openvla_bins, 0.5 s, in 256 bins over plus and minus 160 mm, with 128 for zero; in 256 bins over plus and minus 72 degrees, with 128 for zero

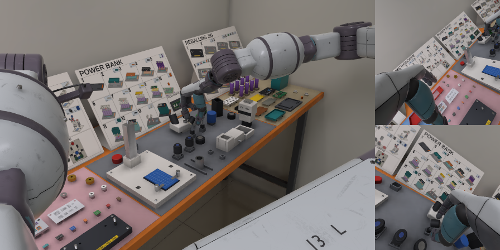R 18 -27 1171, -2 86 50, -70 -37 61, 19, tips 21 31 153, 23 85 155, 9 55 92. L -290 78 682, 2 88 47, 48 40 -78, 119, tips 22 14 152, 30 -130 154, 6 -130 154. Base. Camera 608, -2 -88 -47

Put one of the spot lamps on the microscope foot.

128 128 128 128 128 128 18 128 136 128 128 123 128 128 128 128 128 128 128 128 128 128 255 128 128 128 128 128 128 128 128 128 128 128 128
